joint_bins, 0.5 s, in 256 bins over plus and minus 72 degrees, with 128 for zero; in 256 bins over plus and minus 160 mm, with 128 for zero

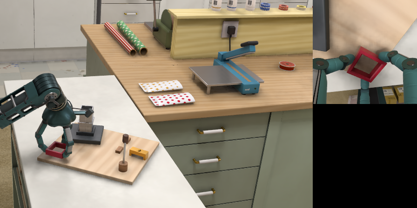R joints -7 6 117 34 -98 134, 417 100 41, 0 0 -100, -42 -91 0, 56, tips 0 -31 151, 34 20 152, -33 19 152. Torso joints 718. Base. Camera 524 -1317 877, 12 90 -43, 99 -9 9

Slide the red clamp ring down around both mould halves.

128 131 133 129 122 132 70 128 128 128 128 128 128 128 128 128 128 128 128 128
